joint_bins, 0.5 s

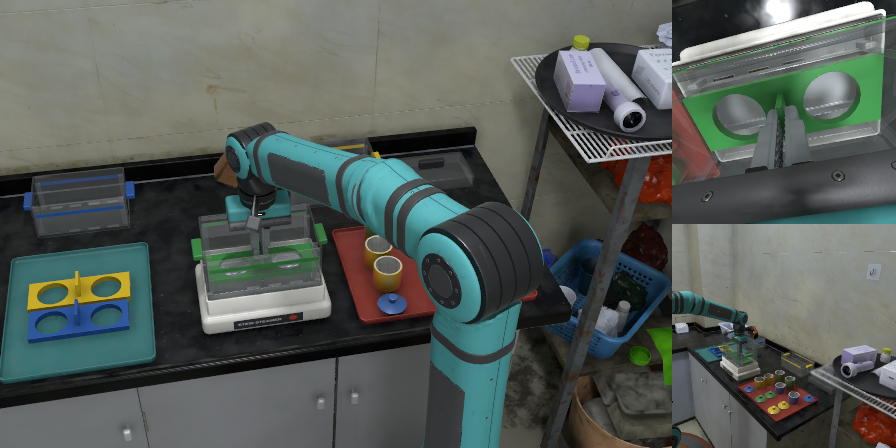R joints -45 -2 113 0 70 22, 453 395 855, -2 -1 -100, -39 92 0, 5. Base. Camera -653 77 1893, 75 12 -65, 18 -98 2

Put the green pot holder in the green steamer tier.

128 129 130 128 125 128 0 128 128 128
